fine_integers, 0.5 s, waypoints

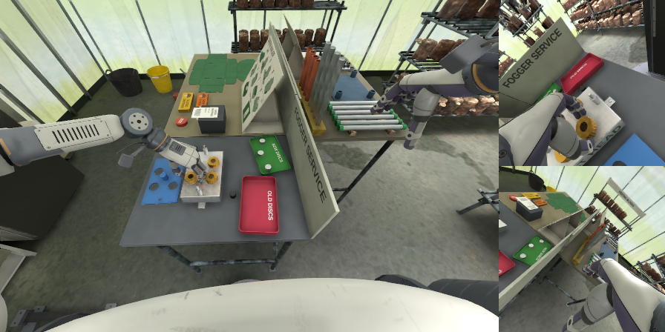R 398 -344 311, 0 0 -100, 100 0 0, 96, tips 15 -12 123, 21 106 124, 4 106 125, -13 107 122, -28 104 102. L 483 152 65, 0 0 -100, 25 97 0, 46, tips 15 -17 124, 23 -78 125, 6 -77 125, -10 -40 66, -21 -39 59. Base. Head -6 52. Camera 124 -7 557, 61 -6 -79, -10 -99 0
39782,-34422,31136,22213,22207,-8,9600,1494,-1203,12307,2112,10564,12424,394,10632,12533,-1255,10667,12163,-2815,10435,10223,48271,15227,6497,3880,31130,47,4600,1539,-1654,12420,2331,-7770,12530,621,-7739,12520,-969,-4032,6582,-2101,-3922,5929,0,0,0,-1022,9091

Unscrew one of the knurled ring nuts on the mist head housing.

39806,-34460,31131,22216,22214,1,9600,1492,-1200,12307,2112,10562,12425,393,10631,12533,-1256,10666,12164,-2816,10434,10224,48277,15182,6469,19516,24589,-1,4586,1526,-1691,12417,2327,-7759,12530,618,-7732,12522,-973,-4033,6512,-2164,-3921,5970,2,6,7,-1019,9091
